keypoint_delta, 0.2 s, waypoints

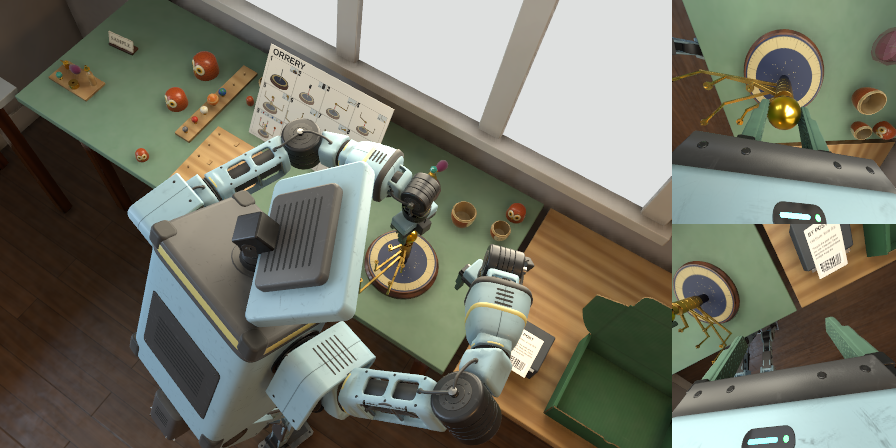R 347 1334 513, -1 100 -1, 65 0 -76, 110. L 216 1443 743, 0 100 0, 77 0 64, 41. Base. Camera 1635, 2 88 47, 100 -2 0

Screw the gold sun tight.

R500500500 L501500500495500490503500511
